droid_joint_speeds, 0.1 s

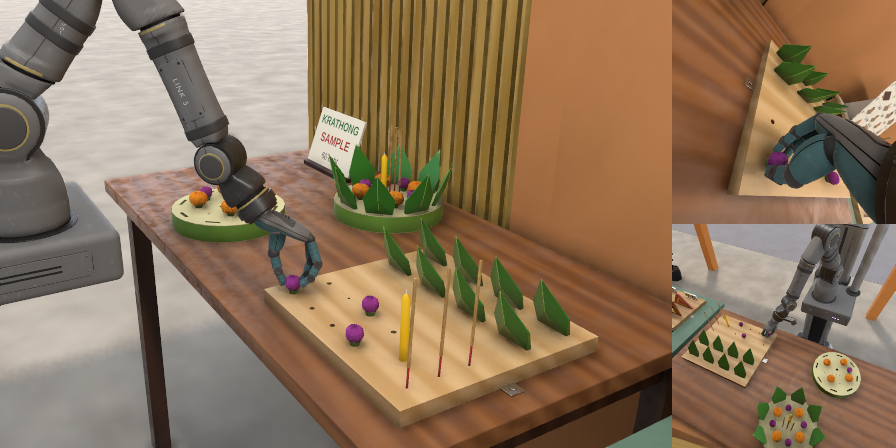R joints 14 29 -12 131 24 -17 -21, 409 -196 23, -8 -15 -99, 87 -50 0, 18, tips 13 23 105, 18 52 106, 3 55 105. Torso joints 558. Base. Camera -55 -1094 507, 48 80 -36, 86 -51 0

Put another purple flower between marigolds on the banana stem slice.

[-0.40, -0.36, -0.38, 0.09, 0.33, 0.30, -0.28, 0.97, 0.000, 0.000, 0.000, 0.000, 0.000, 0.000, -0.001, -0.023, 0.005, 0.000, 0.000, 0.000, 0.00]
